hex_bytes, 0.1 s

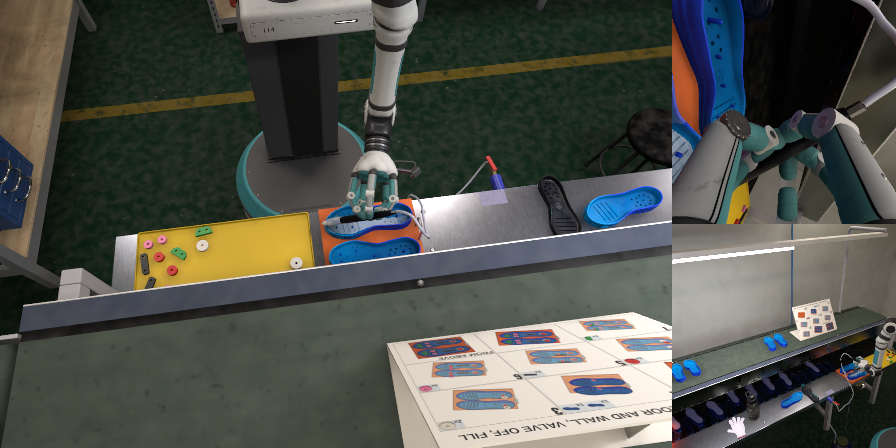R 78 908 458, -9 29 -95, -71 -69 -14, 16, tips 0 -10 139, 11 -10 140, 9 17 143, -7 18 144, -11 -10 141. Base. Camera 1035, 0 90 43, 100 0 0

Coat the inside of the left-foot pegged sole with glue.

81C7B679A7F87FE82FFED8007E38288008008007FA7F67F4800800800800800800800800800
